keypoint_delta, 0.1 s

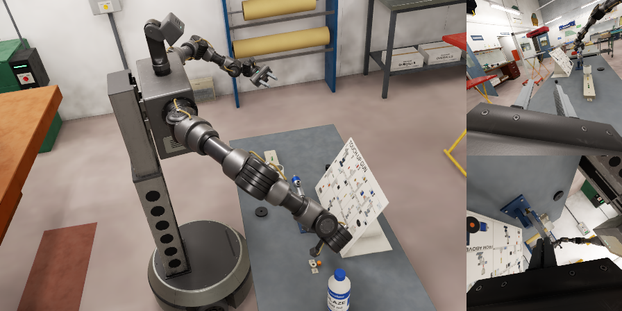R 137 1082 1026, -26 43 86, -92 -38 -9, 2. L 72 999 1877, 51 -1 -86, -75 47 -46, 41. Base. Camera 1967, -7 61 79, 99 12 0

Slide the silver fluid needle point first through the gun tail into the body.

R500500506496499499504502500 L500500500 B500500500
